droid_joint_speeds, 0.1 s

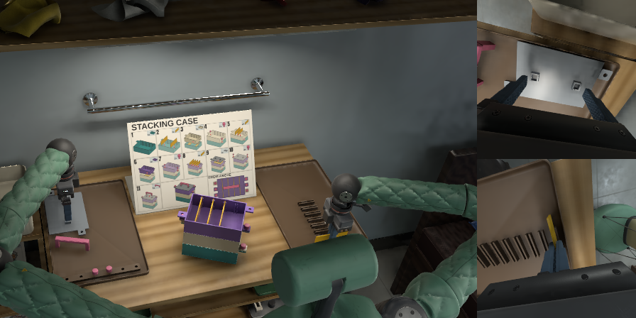R joints 119 70 -116 136 -83 84 -28, 535 -311 44, 0 0 -100, -100 -2 0, 2. L joints 111 58 -115 89 101 -83 -61, 831 487 47, 0 0 -100, 100 3 0, 109. Torso joints 446. Camera -627 538 1455, 71 -30 -64, -30 -95 11

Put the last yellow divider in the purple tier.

[0.14, -0.17, 0.27, -0.07, 0.36, 0.19, -0.17, 1.00, 0.00, 0.00, 0.00, 0.00, 0.00, 0.00, 0.00, 0.01, -0.001]
